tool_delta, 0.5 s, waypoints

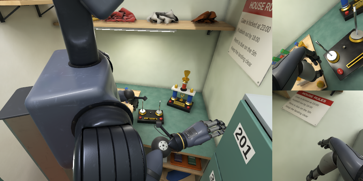R 294 464 379, 81 54 22, 52 -84 14, 96, tips 15 -12 123, 21 106 124, 4 106 125, -13 107 122, -28 104 102. L -15 702 815, 0 100 0, -22 0 -98, 19, tips 15 -30 124, 23 -63 125, 6 -64 125, -10 -41 66, -21 -39 60. Base. Camera 1602, -1 55 83, 100 1 0

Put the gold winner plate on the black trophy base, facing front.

R500500500t500500500i500500500m500500500r500500500l500500500 L379424497500500501499t500501500i500500501m500500500r500500500l500500500 B500500500
